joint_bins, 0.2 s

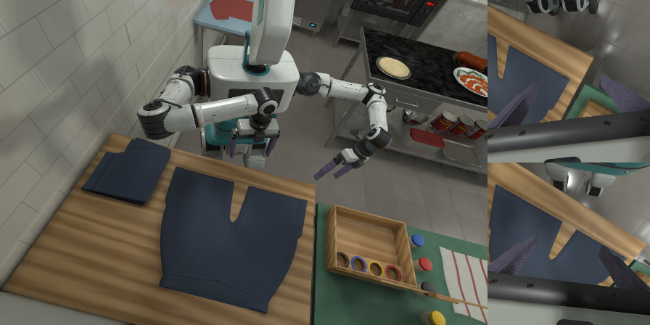R joints 108 19 -80 115 -67 97 -81, 303 -26 1097, 0 0 -100, 0 100 0, 128. L joints 36 85 -30 117 -75 84 -139, 368 324 991, 5 -36 -93, -18 92 -36, 128. Torso joints 391. Base. Camera 786 -232 1805, -52 21 -83, 15 98 15

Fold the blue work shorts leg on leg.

128 128 128 128 128 128 128 255 165 108 84 123 120 128 123 255 128 128 128 128
